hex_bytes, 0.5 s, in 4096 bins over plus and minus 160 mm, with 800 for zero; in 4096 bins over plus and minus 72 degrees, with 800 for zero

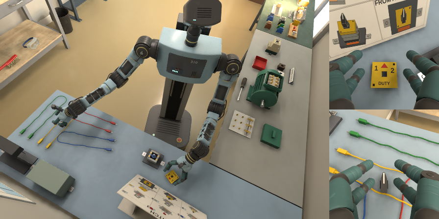R -521 1045 540, -70 71 4, 6 0 100, 34, tips 19 -25 131, 19 25 131, -19 25 131, -19 -25 131. L 149 1063 235, -58 67 -46, -62 0 79, 72, tips 19 44 131, 19 -43 131, -19 -44 131, -19 44 131. Base. Camera 1119, 9 85 52, 99 -10 0

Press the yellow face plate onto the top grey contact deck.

7F9802808800800800B1D8008008008008008008008008008008008007E97FD81A8008008005AE800800800800800800800800800800800800800800800
